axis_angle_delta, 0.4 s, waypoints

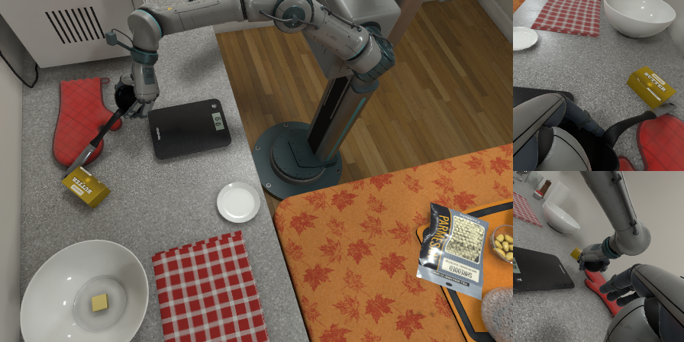R 457 -69 171, 29 19 -94, 78 52 35, 93, tips 15 -10 122, 21 103 119, 4 105 123, -13 105 119, -28 102 98. L 750 123 103, 69 -13 -72, 24 -89 38, 48, tips 15 -18 121, 21 -79 124, 5 -83 123, -13 -78 119, -28 -81 107. Camera 635 724 849, -20 -38 -90, -95 31 8

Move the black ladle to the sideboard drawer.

right position: 0.0 0.0 0.0
left position: -3.4 2.8 0.0; rotation: 0.19 0.91 0.37 0.7; gripper: 2.8; thumb: 0.3 -2.0 -0.4; index: -0.1 0.7 0.0; middle: 0.0 0.9 -0.1; ring: 0.0 -0.2 0.0; little: 0.0 0.0 0.0
